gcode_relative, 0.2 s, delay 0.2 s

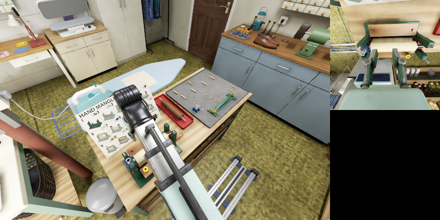R 107 537 248, 0 0 -100, 100 2 0, 38. Base. Head 50 50. Camera 4 229 778, 41 49 -77, 77 -64 0

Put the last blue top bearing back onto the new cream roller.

G91 G1 X54.5 Y7.5 Z0.3
